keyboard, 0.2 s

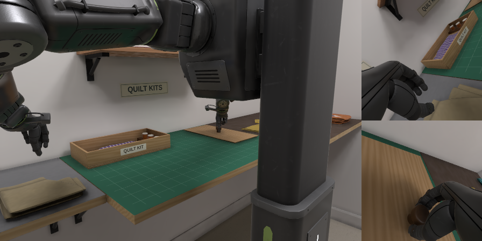R 207 308 1331, 0 100 0, 13 0 99, 26, tips 13 20 105, 20 58 105, 5 58 105, -8 34 55, -18 33 50. L -373 185 621, -6 96 29, 17 30 -94, 22, tips 13 -22 104, 18 -56 105, 3 -57 105, -10 -57 102, -24 -59 92. Base. Camera 336, 0 19 98, 100 2 0

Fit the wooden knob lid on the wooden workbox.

R> x9 thumb 0 3 0 index 0 -3 0 middle 0 -4 0
